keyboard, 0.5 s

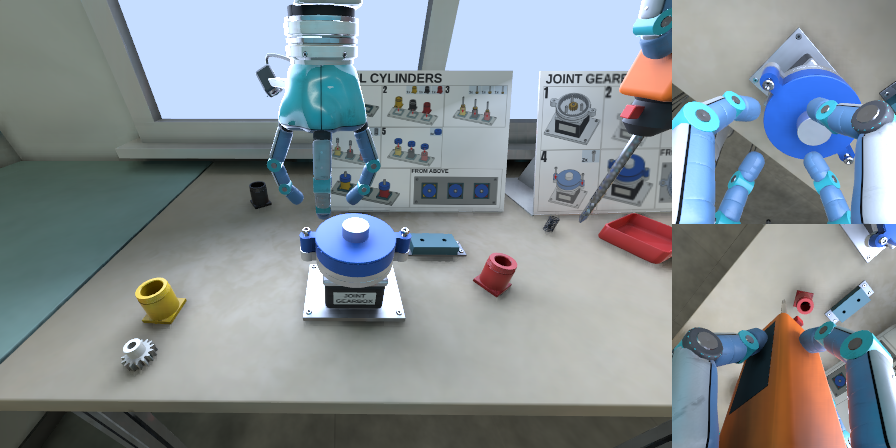R 243 -4 208, 0 100 0, 1 0 100, 35, tips 0 -24 122, 23 0 122, 0 24 122, -25 0 122. L -13 138 256, -1 100 -1, 0 1 100, 48, tips 0 30 123, 31 0 123, 0 -31 123, -31 0 123. Base. Head 0 35. Camera 1160, 0 58 82, 100 0 0

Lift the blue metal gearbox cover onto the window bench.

R> x15 L> d30 f3 w1 x1
